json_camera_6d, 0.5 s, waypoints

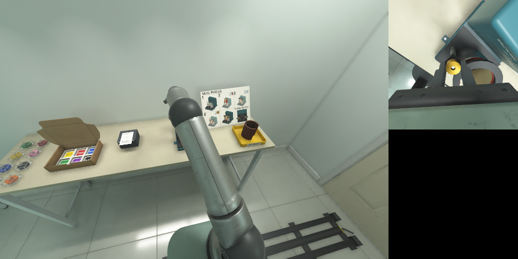R -103 -32 864, 0 73 69, 53 -58 62, 28. Base. Head -11 43. Camera 742, 0 -73 -68
{"arm": {"position": [-0.103, -0.032, 0.864], "rotation": [-0.849, -0.363, 0.385, 0.529, -0.582, 0.617], "gripper": 0.028}, "base": [0.000, 0.000, 0.000], "head": [-0.199, 0.751]}

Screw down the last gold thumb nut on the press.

{"arm": {"position": [-0.103, -0.031, 0.864], "rotation": [-0.353, -0.641, 0.682, 0.936, -0.243, 0.255], "gripper": 0.000}, "base": [0.000, 0.000, 0.000], "head": [-0.199, 0.751]}
